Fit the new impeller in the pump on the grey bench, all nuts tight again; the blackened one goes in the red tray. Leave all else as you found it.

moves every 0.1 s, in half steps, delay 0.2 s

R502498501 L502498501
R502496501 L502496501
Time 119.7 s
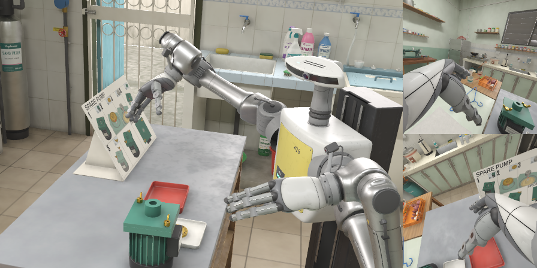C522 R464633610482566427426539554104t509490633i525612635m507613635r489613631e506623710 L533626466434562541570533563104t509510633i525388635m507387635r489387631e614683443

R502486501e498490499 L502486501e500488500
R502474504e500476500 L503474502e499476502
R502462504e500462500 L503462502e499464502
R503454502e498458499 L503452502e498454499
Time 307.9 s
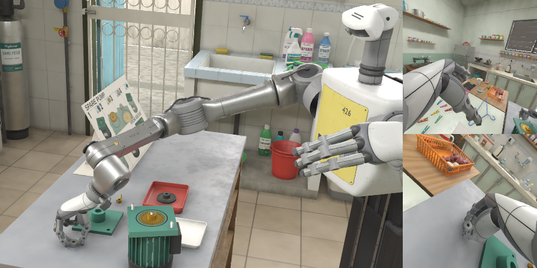C522 R425702533500600500400500501018t516532634i526567635m507566635r489543569e501630603 L555583431433562541569532564104t509510633i525388635m507387635r489387631e636639409

R520440498494492510500t500511498i498493498m500495499r500500497e494490540
R536428494490484520500t501511497m500495498r500501497e494486566
R552420492486476532500t501514496i498492497m500494497r500501497e498486586
R562416490484468540500t501516495m500493497r500501497e504488592
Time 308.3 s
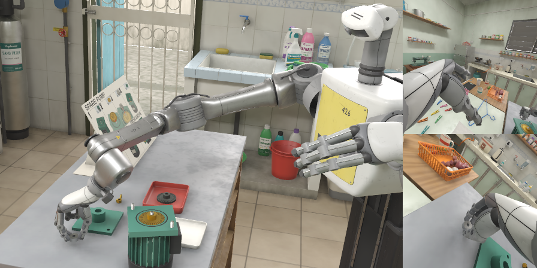C522 R427693532495600497400495497018t516532634i526567636m507566635r489544565e499627612 L555583431433562541569532564104t509510633i525388635m507387635r489387631e636640409

R568416488486464540500t501517495i499491497
R568420484492462532500t501517495r500501498
R566420482504460520500t501516495
R568422480512458510500t501516495r500502499
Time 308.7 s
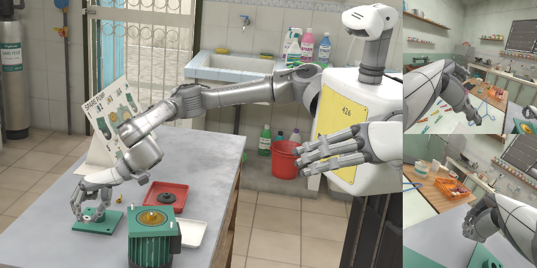C522 R439675529470594484408467477018t516533634i526567635m507566635r489545561e500623629 L555583432433562541569533564104t509510633i525388635m507387635r489387631e636640409

R574430476514458504500t501516495
R582442474516458498500t501516495m499493497
R588458472524460484500t501516495
R588472470528462470500t501516495
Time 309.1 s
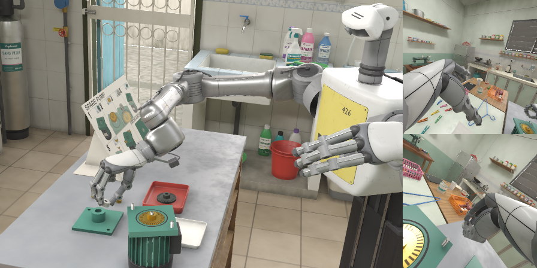C522 R453661524468593482422463449017t516533634i526567635m507566635r489547560e499611634 L555583431433562541569532564104t509510633i525388635m507387635r489387631e636640409

R584484468528466464500t501516495
R574492470522472466500t501516495
R562494476516480474500t501516495
R546496486510488482500t501516495
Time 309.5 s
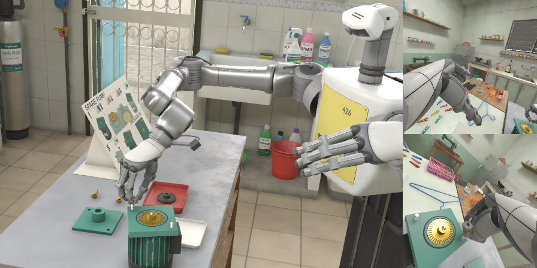C522 R472656518489599495434489426017t516533634i526567635m506566635r489547560e497601626 L555583431433562541569532564104t509510633i525388635m507387635r489387631e636640409

R526496494t501516495
R508498500500498496500t500512496i498493497m500495498
Rt500511497i498493498m500496499
Rt500511497
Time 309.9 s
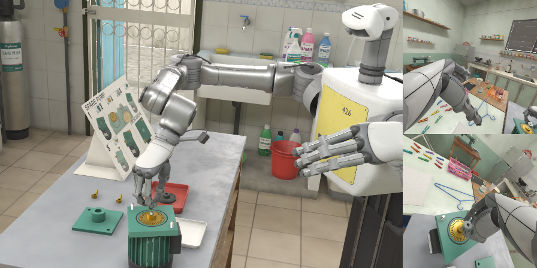C522 R480656516499600501439500421017t516533634i526567635m506566635r489547560e496600623 L555583431433562541569532564104t509510633i525388635m507387635r489387631e636639409

R500500502t500511497i499493498
R500512502t500511497
R498520502t500511497
R498520502t500511497
